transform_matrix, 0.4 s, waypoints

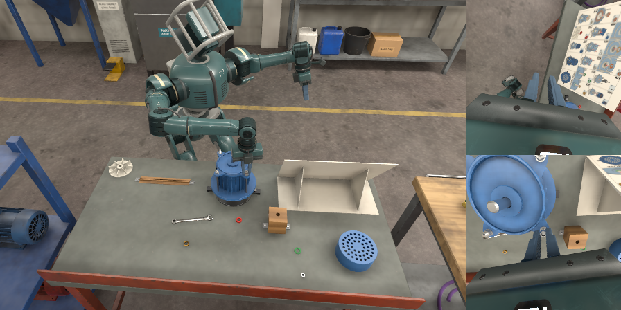R 529 -109 972, 1 0 -100, 50 87 0, 12. L 416 311 1087, 26 6 -96, 76 -63 17, 19. Base. Camera 1162 -620 1839, -59 42 -69, 59 81 -1
right matrix: -0.866 0.500 0.005 0.529 0.500 0.866 -0.001 -0.109 -0.005 0.002 -1.000 0.972; gripper: 0.012
left matrix: 0.593 0.761 0.264 0.416 0.776 -0.627 0.064 0.311 0.215 0.167 -0.962 1.087; gripper: 0.019
base: 0.000 0.000 0.000

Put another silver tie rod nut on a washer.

right matrix: -0.426 0.905 0.004 0.529 0.905 0.426 -0.002 -0.110 -0.003 0.002 -1.000 0.965; gripper: 0.000
left matrix: 0.593 0.761 0.264 0.416 0.776 -0.627 0.064 0.311 0.214 0.167 -0.962 1.087
